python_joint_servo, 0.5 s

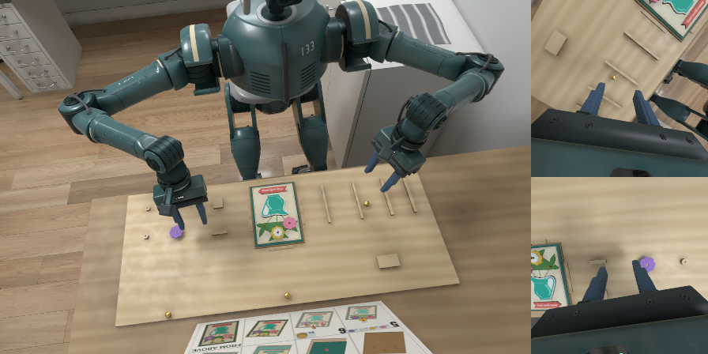R joints 94 68 -81 117 -95 87 45, 453 -288 73, 31 4 -95, 8 -100 -1, 45. L joints 88 52 -68 111 -81 92 -10, 437 170 106, 11 -29 -95, -94 -34 0, 51. Torso joints 248. Base. Camera 821 -126 851, -51 3 -86, 16 99 -5
right.servo_j([1.633, 1.184, -1.413, 2.045, -1.665, 1.520, 0.783])
right.gripper.move(0.045)
left.servo_j([1.536, 0.915, -1.192, 1.936, -1.406, 1.598, -0.181])
left.gripper.move(0.051)
torso.move(0.248)
base.move(0.000, 0.000, 0.000)

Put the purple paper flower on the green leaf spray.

right.servo_j([1.564, 1.386, -1.399, 2.017, -1.593, 1.404, 0.305])
left.servo_j([1.536, 0.914, -1.192, 1.936, -1.406, 1.599, -0.180])
